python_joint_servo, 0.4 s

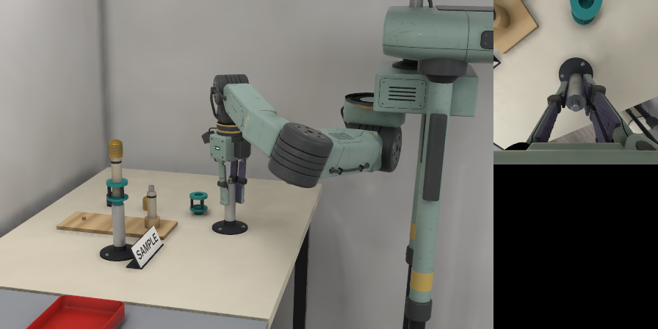R joints -77 97 71 136 71 97 -30, 538 45 80, 0 0 -100, -52 -86 0, 24. Torso joints 613. Base. Camera 172 1498 584, 21 -94 -28, -97 -22 1
arm.servo_j([-1.348, 1.702, 1.247, 2.373, 1.246, 1.700, -0.525])
arm.gripper.move(0.024)
torso.move(0.613)
base.move(0.000, 0.000, 0.000)

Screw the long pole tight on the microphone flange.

arm.servo_j([-1.346, 1.694, 1.243, 2.375, 1.249, 1.705, 0.370])
arm.gripper.move(0.015)
